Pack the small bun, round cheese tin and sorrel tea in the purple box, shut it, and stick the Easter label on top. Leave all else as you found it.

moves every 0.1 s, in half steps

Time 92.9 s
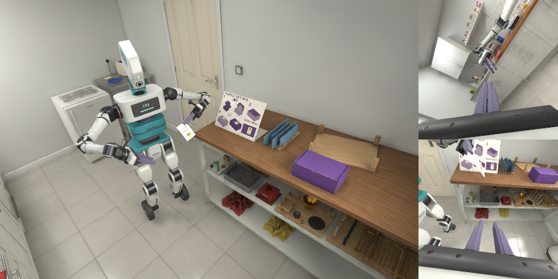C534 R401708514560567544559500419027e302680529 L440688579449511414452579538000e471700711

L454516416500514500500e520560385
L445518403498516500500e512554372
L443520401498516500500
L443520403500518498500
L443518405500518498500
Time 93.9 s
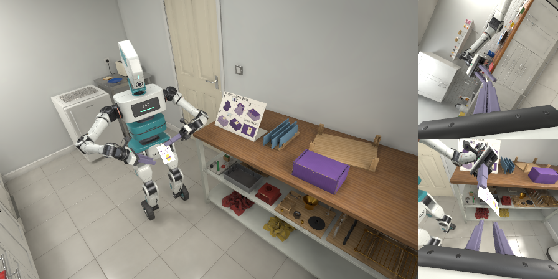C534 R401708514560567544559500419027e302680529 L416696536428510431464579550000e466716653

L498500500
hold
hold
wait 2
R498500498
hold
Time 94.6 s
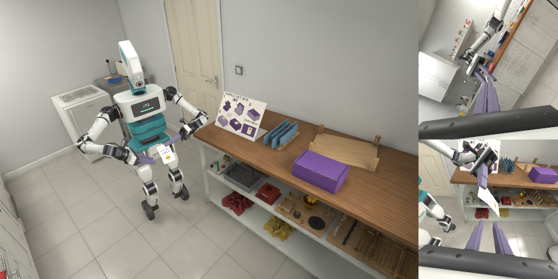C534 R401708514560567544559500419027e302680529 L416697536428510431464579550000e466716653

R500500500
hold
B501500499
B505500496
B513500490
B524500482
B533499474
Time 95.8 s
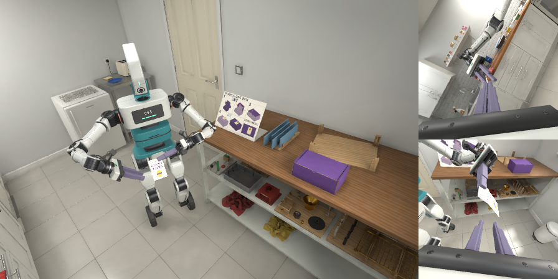C534 R392708479567567531542500409027e296680512 L410696498417510445473579555000e482716603

B566497447
B567497446
L498500500 B567496446
B566496448
B562497451
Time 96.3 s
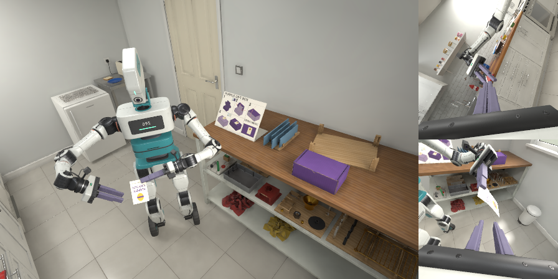C534 R374708443572567517523500403027e288680494 L396697457407510464485579560000e488716546

B557498454
B552498458
R500498502 B545498464
B537499470
L502498502 B529500477
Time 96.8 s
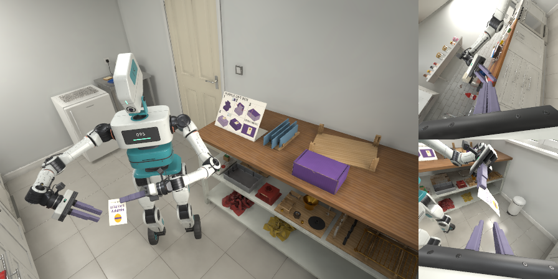C534 R357709418574567506508500400027e279680482 L381697429403511478495579561000e485716504

B519500484
R502498500 B509500492
R502498502 B504500500
L502498504 B506500506
B512500511
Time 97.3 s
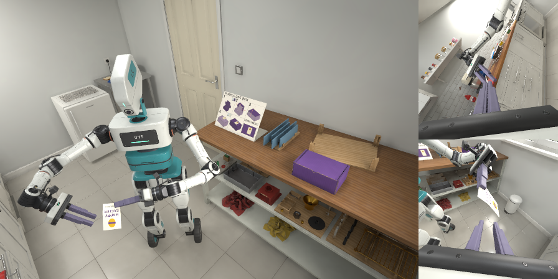C534 R355708414574567504506500400027e278680478 L379696424403510480496579561000e484716495

B518500517
B524501523
R502500498500498500500 L502500498 B530501528
B536501532
R502502498 B541501537
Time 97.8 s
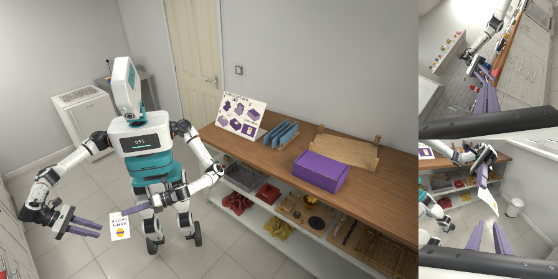C534 R369708397574567512516500401027e287680454 L393696410405510471490579561000e491716491

B545502542
B549502546
L502502500 B554502550
B558503554
B561503557
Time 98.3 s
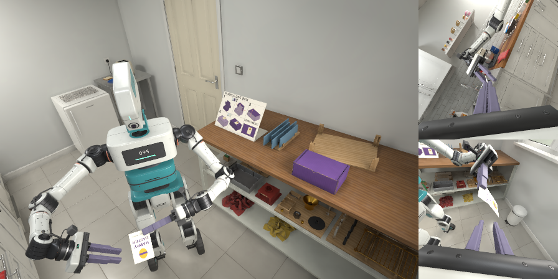C534 R402708369570567525534500406027e312680410 L423697385412511454480579558000e505716483

B564504560
B567504562
R502500500 L502500500 B569504564
B570504566
B571505567
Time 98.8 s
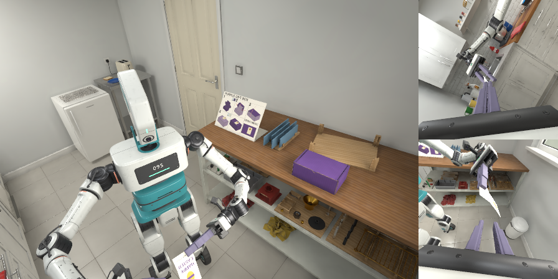C534 R453708341562567541555500417027e355680360 L469697363425511434466579551000e525716477

B572505568
R502500500 B573504568
B573504568
B572504567
B570505566
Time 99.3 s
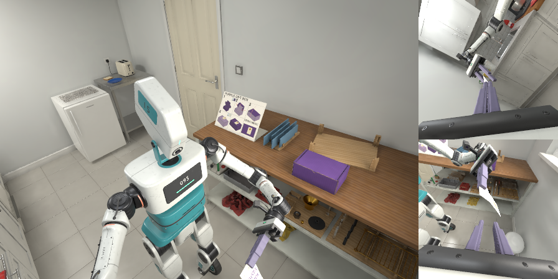C534 R508708327551567554573500432027e414680320 L518697352443511419455579542000e548716476

B568504564
B566504562
B564503560
B561503557
B557503553
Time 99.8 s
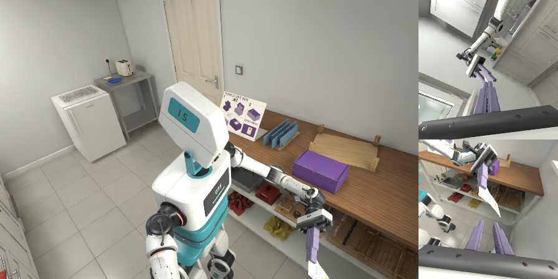C534 R570708328535567566588500453027e475680297 L574697354465511407446579529000e569716481

B553503549
B549502546
B544501542
B539501537
B534501532
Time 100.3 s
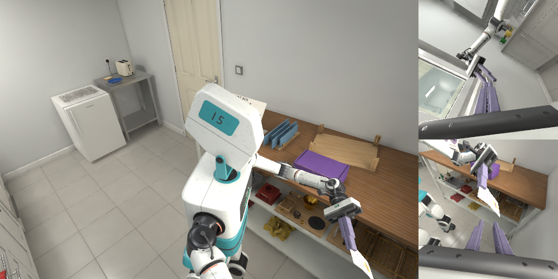C534 R610708336523567571595500469027e521680290 L609697363482511402442579519000e582716487

R498498500 L498498500 B529501527
B523501521
R498500498 B517500516
R496500498 L496500498 B511500511
B505500505
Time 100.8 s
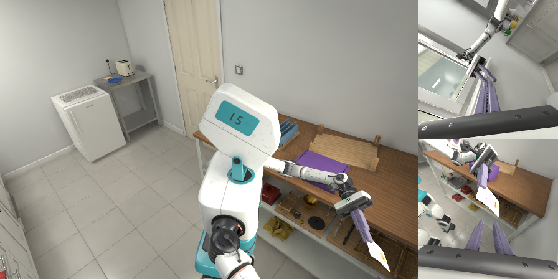C534 R627708342518567572597500476027e541680290 L624697369489510401440579515000e588716491

B502500504
B503500510
B505500520
R504500502 L504500502 B508500529
B510500538
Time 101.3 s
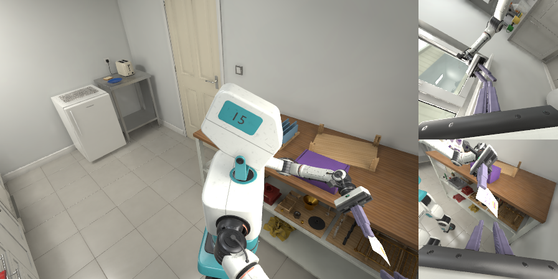C534 R631708347515567573598500480027e551680291 L628697373494511401440579512000e586716495

L502500502 B512500547
B514501554
B515501561
R502500502 B516501567
R500500502 L500500502 B518501571
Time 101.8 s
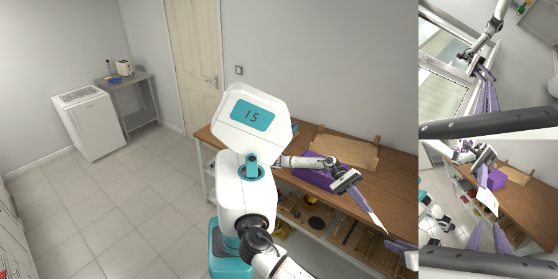C534 R652708378498567574600500503027e584680304 L642697402516511402439579498000e574716510

R500500502 B519501575
B520501578
B520502580
B520502580
B519502579
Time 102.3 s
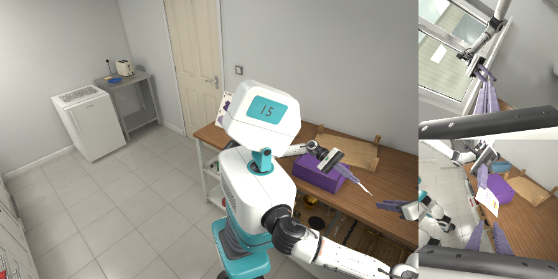C534 R667708423476567570595500532027e624680332 L651697443545510411442579480000e554716526

B519501577
B519501574
R500500500 B518501571
B516501566
B514501559
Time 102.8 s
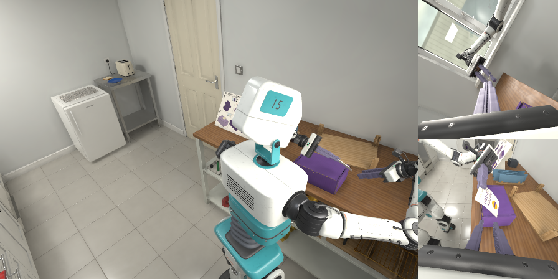C534 R669708467457567561582500557027e652680368 L647697482567510427450579465000e531716535

B513501552
R500500498 B511500544
L502500498 B509500536
R500500496 B507500527
B505500518
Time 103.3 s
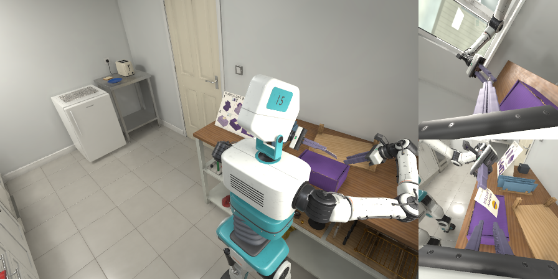C534 R664708491448567553572500569027e663680391 L640697503578510438456579457000e518716537

R502500498 L500500498 B502500509
hold
hold
hold
R500500500
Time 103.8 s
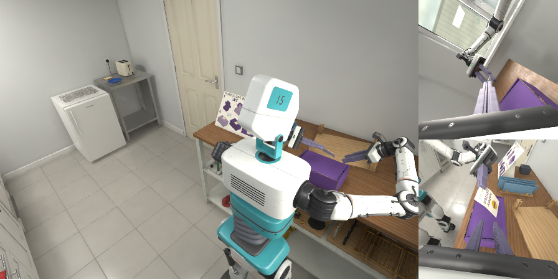C534 R663708493448567553571500570027e664680393 L640697505579510439456579457000e517716537

hold
hold
L500528530500498500500
L501556556500496500500
L500570540
R496502506 L498572508
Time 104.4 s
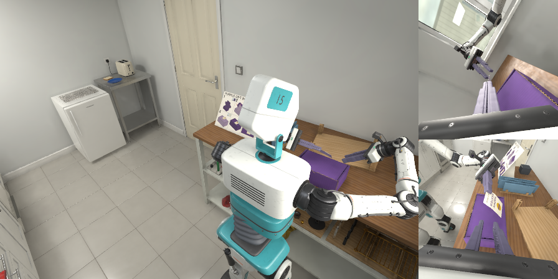C534 R663708493448567553571500570027e664680393 L640704512580510441457579456000e515720535

R481512527 L487568485
R463524554 L477558477
R453528568500498500500 L479550481
R453528568 L487546487
R457530566 L494536494
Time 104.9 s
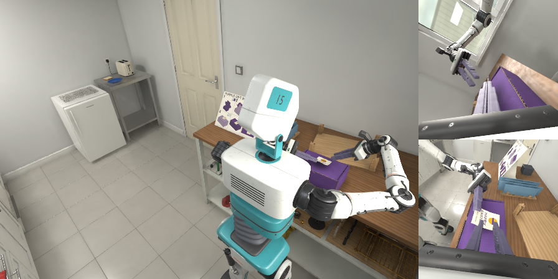C534 R654714507447567552570500571027e663683403 L635722508580510441457579456000e509727529

R459534562500500500500 L498526496
R468550548
R478564531 L500504500
R491560514
R498542504
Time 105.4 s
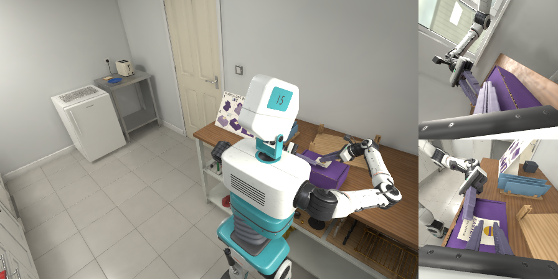C534 R646728518447567552570500571027e660689412 L635726508580510441457579456000e509728528

R500522500
hold
R500514496498498498500
hold
hold
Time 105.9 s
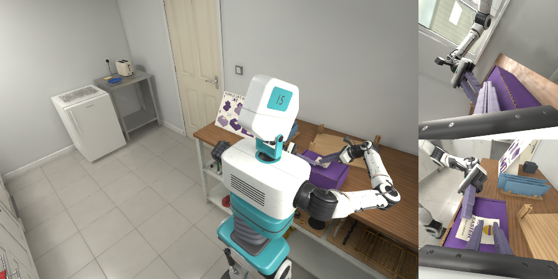C534 R647729518446566553570499572027e659690412 L635726508580511441457579456000e509728528

L500492502500498500513
L500490502
L500492502
L500494502500500498500
hold
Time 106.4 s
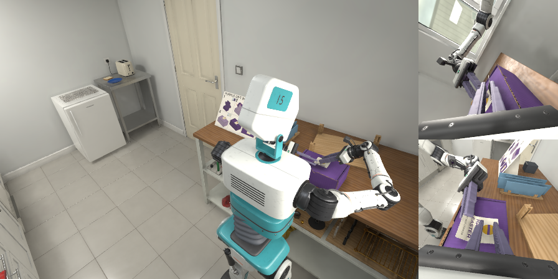C534 R647729518446566553570499572027e659690412 L635725508580511442457579456013e509727529

L496502496
L491504490
L481504483
L465502484
R500508498 L452498492502500502514
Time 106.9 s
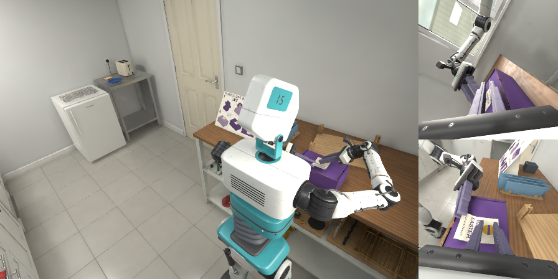C534 R646729518447566553570499572027e659690412 L630725505580511441457579456013e504728528

R498494496 L448480507506500508500
R493480490 L447460523511500517530
R475472473 L446446531515502521500
R460480458 L448442533517502523520
R470504468 L450440536517502523500
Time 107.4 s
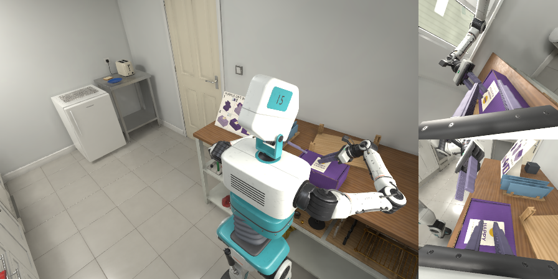C534 R641725513447567552570499572027e661689405 L616714511577529444446576464060e492714540

R489522487 L454446534515500521500
R498530498 L473468523509500512500
R500528500
R500516500 L500500500
hold
